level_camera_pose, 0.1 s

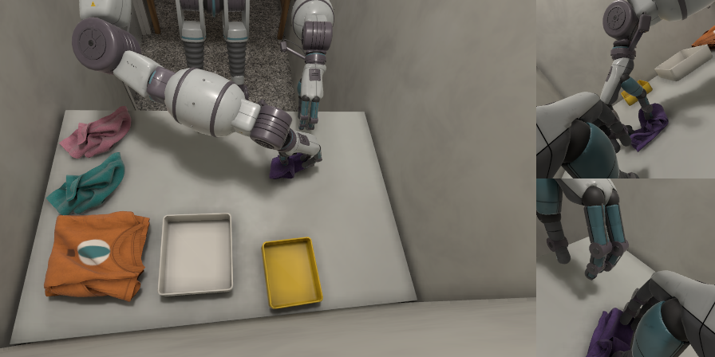R 189 780 431, -1 100 0, 98 1 18, 42, tips 21 27 153, 30 89 154, 6 89 154. L 213 748 567, 2 93 -37, -4 37 93, 42, tips 21 -27 153, 30 -89 155, 6 -89 155. Base. Camera 822, 12 90 42, 99 -13 0
R547695358499600500598501518042t500500500i500500500m500500500 L553687392502593463496537593042t500500500i500500500m500500500 B500500500

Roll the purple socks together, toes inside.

R547695358503600500598497518042t500500499
